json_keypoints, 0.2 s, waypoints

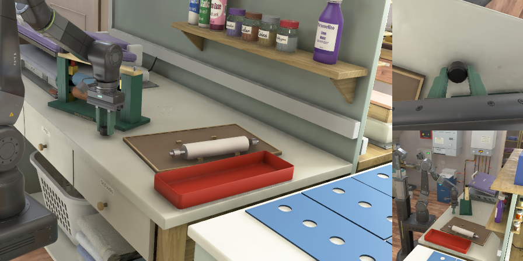R 404 -5 24, 0 0 -100, -17 98 0, 31. Camera -444 -1162 570, 69 64 -35, 70 -71 7
{"arm": {"points": [403.9, -4.3, 144.0, 408.3, -29.5, 24.0, 399.4, 20.4, 23.9]}}

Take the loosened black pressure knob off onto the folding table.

{"arm": {"points": [403.4, -3.8, 139.7, 405.1, -14.0, 19.7, 401.6, 6.0, 19.7]}}
